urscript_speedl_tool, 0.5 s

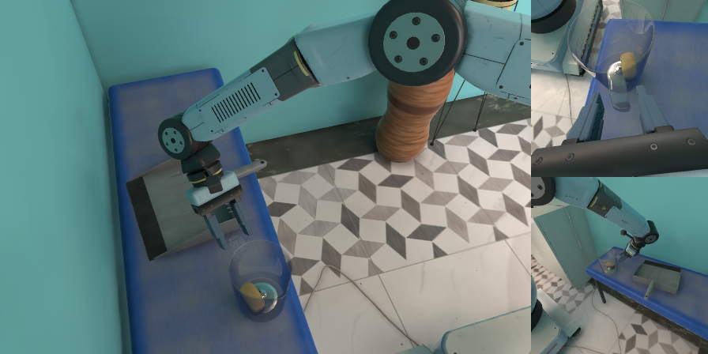R -63 758 455, 38 74 -55, -82 0 -57, 46. Camera 1342, 0 78 62, 100 0 0

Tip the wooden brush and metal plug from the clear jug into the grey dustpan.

speedl(in_tool([0.000, 0.001, 0.006, 0.00, 0.00, 0.00]), a=5)
rq_move(239)
